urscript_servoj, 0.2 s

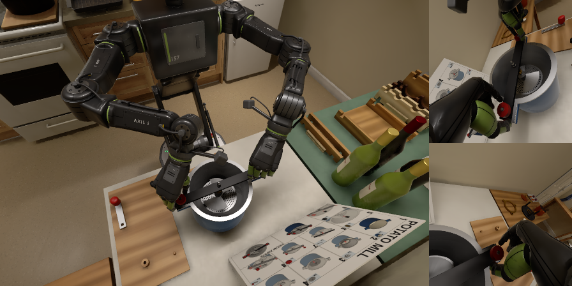R joints 92 29 -91 79 55 -98 101, 610 -215 178, 1 0 -100, 60 -80 0, 23, tips 15 20 124, 15 73 125, 6 43 74, -10 40 66, -21 39 60. L joints 87 21 -82 66 91 -59 -11, 618 32 179, 0 0 -100, -59 81 1, 23, tips 15 -20 124, 15 -73 126, 7 -43 74, -10 -40 66, -21 -39 59. Torso joints 406. Base. Camera 849 -214 759, -53 24 -81, 41 91 0
servoj([1.6042, 0.5009, -1.5913, 1.3800, 0.9626, -1.7035, 1.7627]) # right
rq_move(195) # right
set_thumb([0.015, 0.020, 0.124]) # right
set_index([0.015, 0.073, 0.125]) # right
set_middle([0.006, 0.043, 0.074]) # right
set_ring([-0.010, 0.040, 0.066]) # right
set_little([-0.021, 0.039, 0.060]) # right
servoj([1.5169, 0.3669, -1.4255, 1.1542, 1.5815, -1.0312, -0.1856]) # left
rq_move(194) # left
set_thumb([0.015, -0.020, 0.124]) # left
set_index([0.015, -0.073, 0.126]) # left
set_middle([0.007, -0.043, 0.074]) # left
set_ring([-0.010, -0.040, 0.066]) # left
set_little([-0.021, -0.039, 0.059]) # left
set_torso([0.406])
set_base([0.000, 0.000, 0.0000])

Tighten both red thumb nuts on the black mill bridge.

servoj([1.5967, 0.6192, -1.5768, 1.5058, 0.9466, -1.4996, 1.4745]) # right
set_thumb([0.014, 0.020, 0.124]) # right
set_middle([0.007, 0.043, 0.074]) # right
servoj([1.5656, 0.3917, -1.5245, 1.3117, 1.3115, -1.0050, 0.4098]) # left
set_index([0.016, -0.074, 0.126]) # left
set_ring([-0.010, -0.040, 0.065]) # left
set_base([0.000, 0.000, 0.0004])
